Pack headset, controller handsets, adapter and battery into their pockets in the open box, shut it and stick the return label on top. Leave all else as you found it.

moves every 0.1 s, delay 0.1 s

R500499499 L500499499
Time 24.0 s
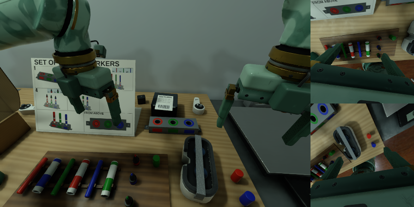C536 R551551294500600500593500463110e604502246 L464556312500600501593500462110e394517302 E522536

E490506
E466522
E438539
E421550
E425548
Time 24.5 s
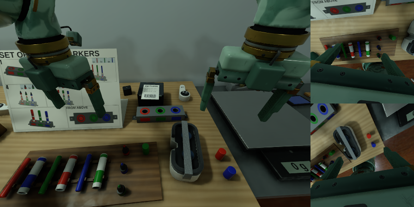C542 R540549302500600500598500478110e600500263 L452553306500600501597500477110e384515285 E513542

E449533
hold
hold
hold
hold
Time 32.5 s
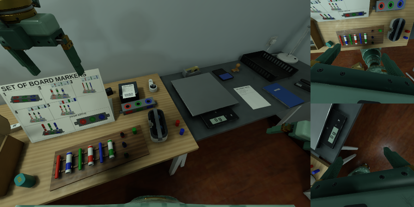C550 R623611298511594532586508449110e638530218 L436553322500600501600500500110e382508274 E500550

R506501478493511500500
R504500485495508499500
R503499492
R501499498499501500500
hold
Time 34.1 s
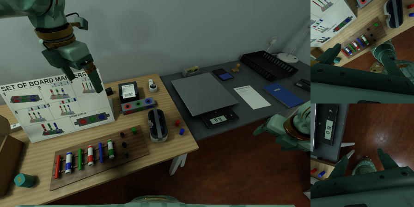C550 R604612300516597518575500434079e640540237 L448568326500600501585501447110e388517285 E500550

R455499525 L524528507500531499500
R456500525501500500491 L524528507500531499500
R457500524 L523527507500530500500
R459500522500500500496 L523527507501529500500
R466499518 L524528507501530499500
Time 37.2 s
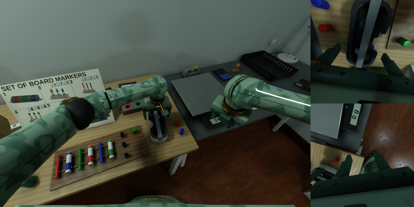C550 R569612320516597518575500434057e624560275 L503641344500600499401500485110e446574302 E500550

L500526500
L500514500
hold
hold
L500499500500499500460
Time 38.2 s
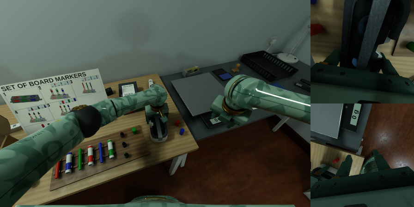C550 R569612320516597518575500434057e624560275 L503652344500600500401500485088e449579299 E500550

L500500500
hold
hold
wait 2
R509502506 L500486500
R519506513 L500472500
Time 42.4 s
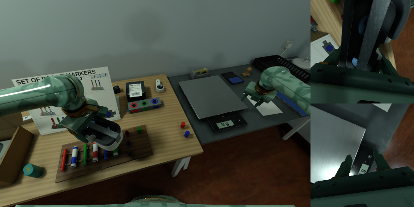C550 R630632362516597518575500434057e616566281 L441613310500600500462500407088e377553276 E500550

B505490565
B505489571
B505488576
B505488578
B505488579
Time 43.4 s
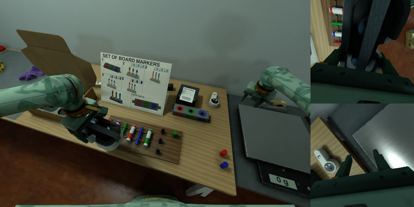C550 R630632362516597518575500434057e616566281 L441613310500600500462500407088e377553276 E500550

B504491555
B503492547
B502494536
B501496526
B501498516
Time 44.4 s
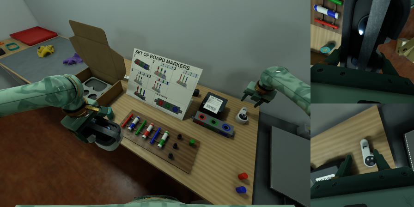C550 R630632362516597518575500434057e616566281 L441613310500600500462500407088e378553276 E500550

R503511498
R506523497
R505530497
R504533498
R502530499
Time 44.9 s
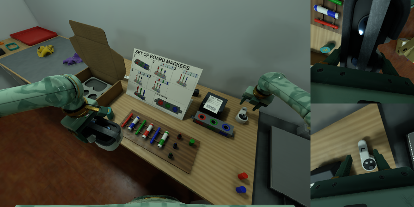C550 R632641361516597518575500434057e614570282 L441613310500600500462500407088e377553276 E500550

R500524499500501499500
R500514499
hold
hold
R500499500500500500460
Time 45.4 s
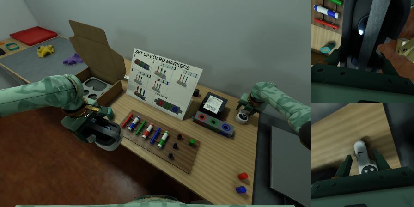C550 R632651361516597518575500433057e608574285 L441613310500600500462500407088e378553276 E500550

R500499500500500500460
R500499500500500500460
R500499499500500500490
R500499499500500500490
R500499499500500500490
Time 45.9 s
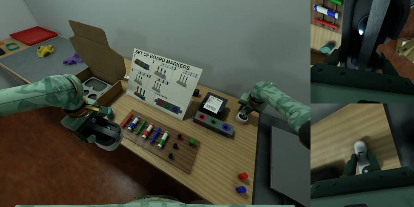C550 R632651361516597518575500433031e608574285 L441613310500600500462500407088e378553276 E500550

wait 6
R500498500
hold
hold
hold
R500486499 L507499511
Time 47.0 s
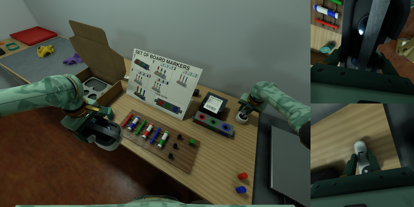C550 R632651361516597518575500433031e608574285 L441613310500600500462500407088e378553276 E500550

R500471499 L515500523
R501460500 L522500535
R499454499500499501500 L526500543
R490457494499494501500 L529500547
R480466489497487501500 L530500547
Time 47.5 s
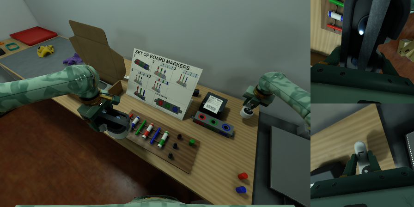C550 R632635361516597518575500434031e616568280 L450614325500600499462499407088e388555287 E500550

R468475483496479501500e517488485 L530499547
R458480477495472501500 L529499548
R452484473494469502500 L529500548
R451488473495469502500 L528500545502500500500
R451490473496468502500 L524499538
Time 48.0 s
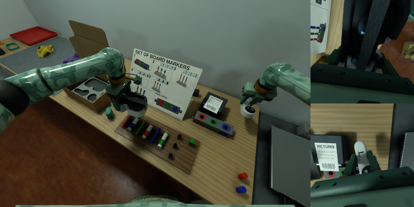C550 R614622351508598517595497469031e625563272 L466615350500600498462498407088e412557303 E500550

R451491473497467502500 L517498528
R451491473497467503500 L508498514
R450492472498467503500 L502498504
R450492472499467503500
R450492473500468503500
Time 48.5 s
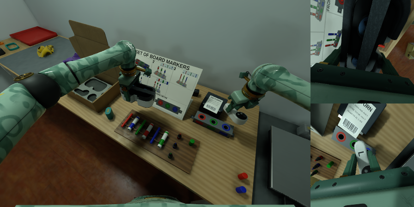C550 R588618337496599514596500529031e627562268 L473615363500600500462500407088e427557307 E500550

R451493473501468503500
R451493473502468503500
R451493473503468503500
R452493474503469503500
R461494478503475503500
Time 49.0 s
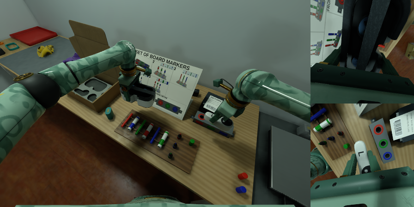C550 R561614323484598511563501578031e625565270 L473615362500600500462500407088e427557307 E500550

R472495484502482503500
R485497491501490502500
hold
hold
hold
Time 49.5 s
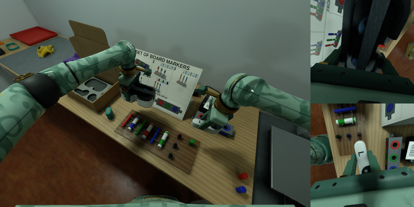C550 R549612316477597509538500593031e622567273 L473615362500600500462500407088e427557307 E500550

hold
hold
B502504499
B504511498
L499499500 B508519497
B511526495
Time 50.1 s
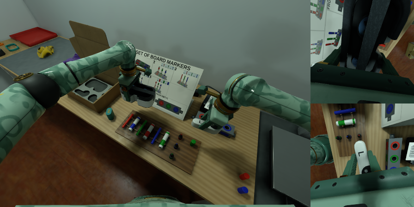C550 R548612317477597509538500592031e622567273 L473615363499600500462500407088e427557307 E500550

R498499500500500499500 B514533494
B516540492
B519545491
B521551490
L499499500500500499500 B523555490
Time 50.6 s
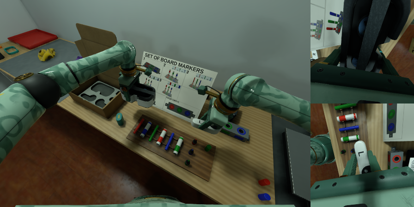C550 R549612317478597509538500592031e624567273 L473615363500600500462500407088e429557306 E500550

B524558489
B526561488
B527563488
B527563488
B527564488
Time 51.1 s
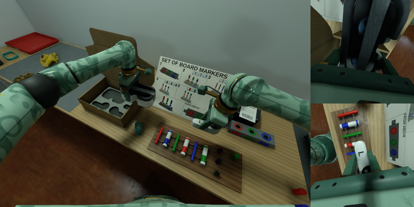C550 R549612316478597509538500592031e625567272 L473615363500600500462500407088e430557305 E500550

B526562488
B525559489
B524556489
B522553490
B520548491
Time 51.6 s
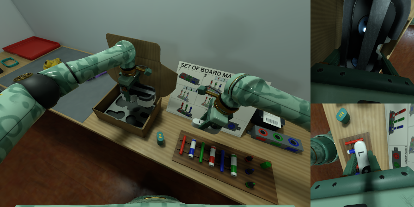C550 R549612316478597509538500592031e624567273 L473615362500600500462500407088e429557305 E500550

B517543492
B515536493
B512529495
B509521496
B506514497
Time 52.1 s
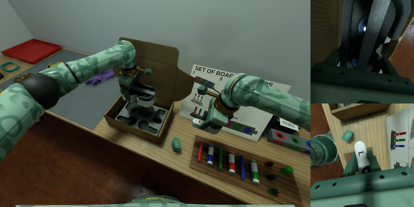C550 R549612316478597509538500592031e623567273 L473615362500600500462500407088e428557306 E500550

B503507499
hold
hold
hold
hold
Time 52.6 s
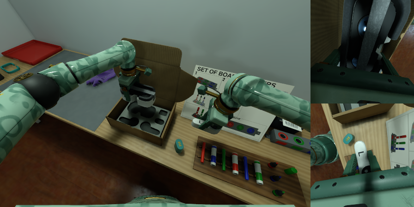C550 R549612317478597509538500592031e622567274 L473615363500600500462500407088e427557307 E500550

hold
L497510500
L495523501500500499500
L498534508
L502539515
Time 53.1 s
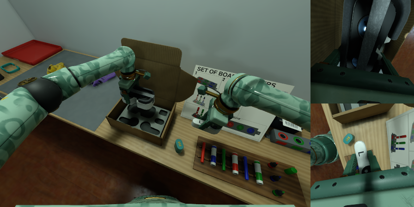C550 R549612317478597509538500592031e622567273 L472622363501600500462500407088e427560306 E500550

L504538514501501500500
L504534510
L502529505
L501523502
L501513501
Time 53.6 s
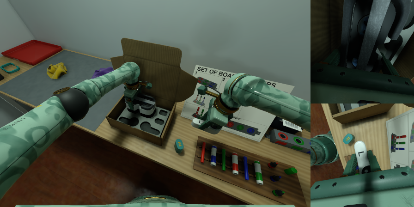C550 R549612316478597509538500592031e622567273 L473642368501600499462500408088e443567305 E500550

L501503500
hold
hold
hold
L500499499
L500500499
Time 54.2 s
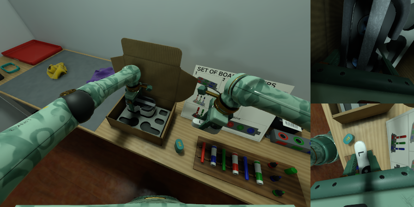C550 R549612316478597509538500592031e622567273 L474644369501600500462500408088e447568304 E500550

L499502499
L500504499500500499500
L500504499
L501504500
L500503501
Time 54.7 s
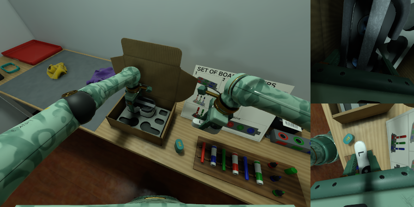C550 R549612316478597509538500592031e622567273 L473646368501600500462500408088e448569304 E500550

L500503500
L500503500
L500504499e522497498
L500503499e521496497
Le510498499
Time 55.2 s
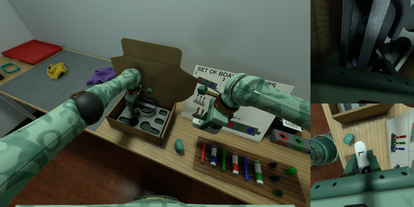C550 R549612316478597509538500592031e622567273 L473649369501600500462500408088e456568303 E500550

hold
hold
hold
hold
L500499499500500500510
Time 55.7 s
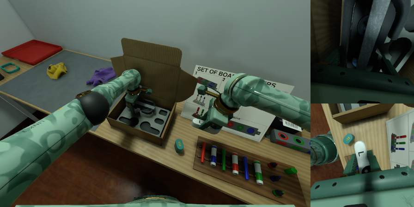C550 R549612316478597509538500592031e622567273 L473650368501600500461500408088e458568303 E500550

L500499499500500500507
Le497501501
L501492500e475503504
L500482500e460502506
L499471498e460496506
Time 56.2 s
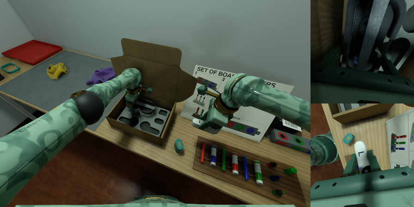C550 R549612317478597509538500592031e622567273 L474647369501600500461500408095e454568303 E500550

L499463498e467491506
L499466499e478489505
L500474499e488491504
L500485499e494495503
hold
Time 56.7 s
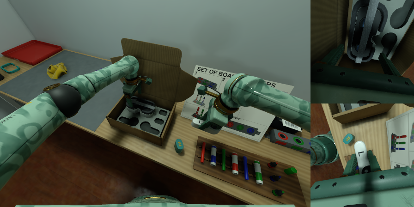C550 R549612317478597509538500592031e622567273 L473632369501600500462501408095e438565306 E500550

hold
hold
hold
R488499504498500501500 L499489498500499500496
R475500509495499502500 L496478496500496500487
R461501513493498502500 L487475488500489500500
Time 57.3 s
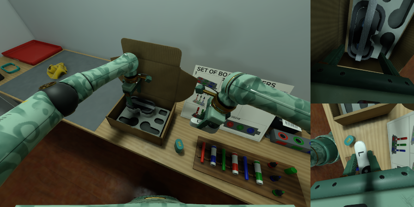C550 R545612318477597507538503592031e620568275 L473628368501600500463501407082e436563307 E500550

R453501516492499501500 L478477479501481500492
R449500518491499501500 L470482470501474499500
R449500517492500500500 L466488466501470499493
R450502517494500499500 L465491464501468499500
R450502517495501498500 L465493464501468499494
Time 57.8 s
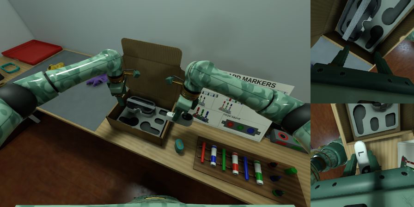C550 R520613327476597491536518591031e598570294 L460618355501600504505504400067e412560302 E500550

R449503517496501497500 L465494464500468499500
R450504516498501497500e442499515 L465496465500469498494
R450506516501502497500 L465496465501468498500
R449507516503502497500 L465496464501468498495
R450508516506501498500 L465496465501469497500
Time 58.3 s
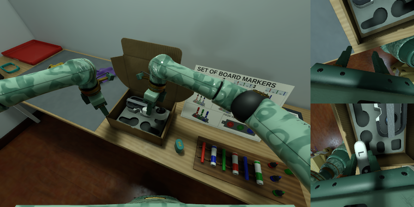C550 R493616336481597486539521590031e567569304 L441615337500600508560506420050e388556287 E500550

R449510515509501500500 L465497465501468497494
R449511516512500502500 L465497465501468497500
R451512515514499503500 L466497465501469497494
R459510512513499503500 L466497465501469497500
R470507509510500503500 L467497467501470497497
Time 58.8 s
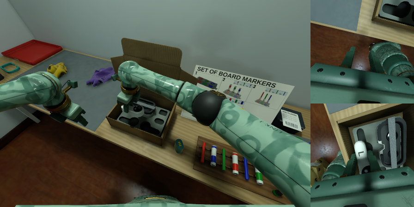C550 R466622344480598503538506592031e538566301 L422613318500599512594504467038e371550265 E500550

R485503506506500502500 L473497473501475497500
L481497480501482498500
R501500501 L491499489500491499500
L497500497500497500500
hold
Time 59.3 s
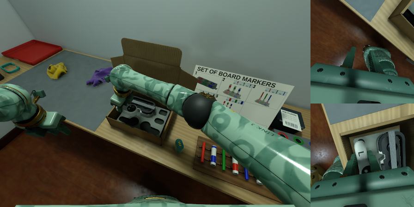C550 R460624346478597510538500592031e531566299 L411612308500599514600500500035e364544247 E500550

L500499500
R500501499
R499511498
R497523498
R497531499
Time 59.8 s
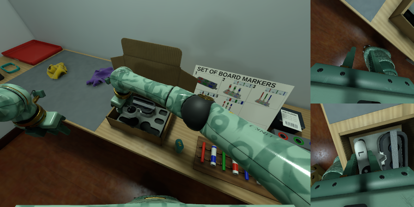C550 R459628346478597509538500592031e530567298 L411612308500599514600500500035e364544247 E500550

R497533498501500500500e484502490
R499525499e489495495
R501510501e496494499
hold
R501499500
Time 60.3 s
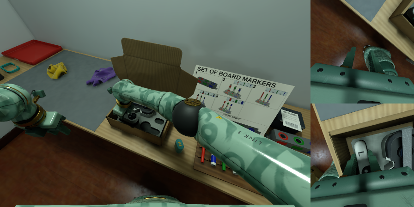C550 R458640345478597510538499592031e523567294 L411612308500599514600500500035e364544247 E500550

hold
hold
R501499500
R503499500501501500500 B500500502
R505499501 B500500505
R508499502500502500500 B500500508
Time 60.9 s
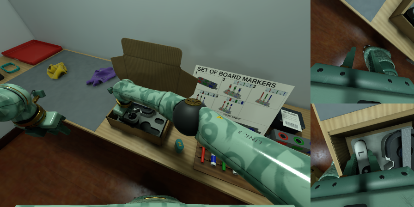C550 R459640346478597510539499592031e525567295 L411612308500599514600500500035e364544247 E500550

R511499503 B500500511
R514500504500503500500 B500500515
R516500504500504500500 B500500517
R517499504500504500500 B500500519
R519499505499504500500 B500500521
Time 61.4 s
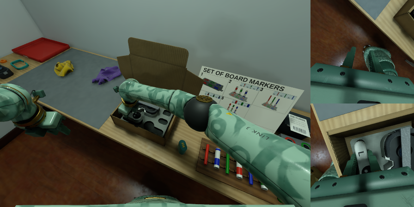C550 R465640348478597512543499590031e533568299 L411612308500599514600500500035e364544247 E500550

R520499504499504500500 B500500522
R521499504500504500500 B500500522
R521500504500504500500 B500500522
R520500503500504500500 B500500521
R518499503500504500500 B500500520
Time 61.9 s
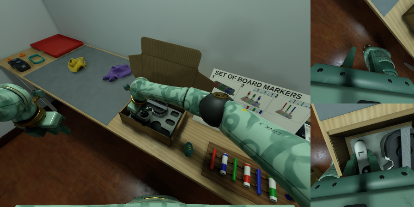C550 R476640350479597513550499587031e545569302 L411612308500599514600500500035e364544247 E500550

R517499503500504500500 B500500518
R515499502500503500500 B500500516
R512499501500503500500e511496503 B500500513
R509499500 B500500510
R506499500 B500500506
